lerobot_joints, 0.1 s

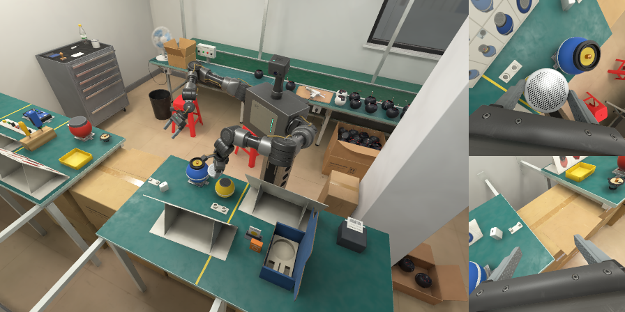R joints 114 67 -124 127 -43 -39 -44, 566 -391 190, 76 0 -64, 0 -100 0, 104. L joints 112 23 -103 103 -64 19 -34, 526 85 234, 4 -29 -96, -48 -84 24, 83. Torso joints 828. Base. Camera 1003 799 1140, -47 -56 -68, -80 60 5
{"right_j1.pos": 114.5, "right_j2.pos": 66.5, "right_j3.pos": -124.2, "right_j4.pos": 126.7, "right_j5.pos": -42.9, "right_j6.pos": -39.4, "right_j7.pos": -44.0, "right_grip.pos": 94, "left_j1.pos": 112.3, "left_j2.pos": 23.3, "left_j3.pos": -102.6, "left_j4.pos": 103.0, "left_j5.pos": -63.9, "left_j6.pos": 19.4, "left_j7.pos": -33.9, "left_grip.pos": 75, "t1.pos": 827.6, "forward.pos": 0.0, "left.pos": 0.0, "turn_left.pos": 0.0}

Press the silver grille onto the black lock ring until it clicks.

{"right_j1.pos": 114.4, "right_j2.pos": 66.6, "right_j3.pos": -124.2, "right_j4.pos": 126.7, "right_j5.pos": -42.8, "right_j6.pos": -39.4, "right_j7.pos": -44.2, "right_grip.pos": 94, "left_j1.pos": 112.3, "left_j2.pos": 14.6, "left_j3.pos": -103.4, "left_j4.pos": 101.3, "left_j5.pos": -61.8, "left_j6.pos": 14.1, "left_j7.pos": -32.9, "left_grip.pos": 66, "t1.pos": 828.0, "forward.pos": 0.0, "left.pos": 0.0, "turn_left.pos": 0.0}
